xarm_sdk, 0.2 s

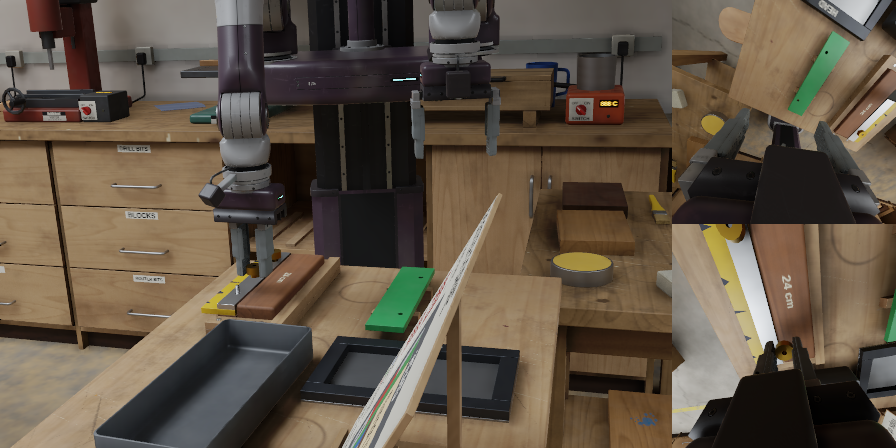R 492 -179 80, -1 0 -100, 29 96 0, 25. L 454 123 238, 0 0 -100, 0 -100 0, 94. Base. Camera 1640 -26 478, -96 -3 -28, -1 100 -5
right.set_servo_cartesian([492.0, -179.2, 80.0, -179.8, -0.5, 163.2])
right.set_gripper_position(223)
left.set_servo_cartesian([453.9, 122.5, 237.8, -180.0, 0.1, 0.0])
left.set_gripper_position(850)
base.move(0.0, 0.0, 0.0)

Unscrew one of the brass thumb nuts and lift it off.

right.set_servo_cartesian([491.9, -159.9, 72.1, -179.9, -0.5, 163.2])
right.set_gripper_position(141)
left.set_servo_cartesian([454.3, 122.9, 237.5, -180.0, 0.1, 0.0])
base.move(-0.1, 0.0, 0.0)
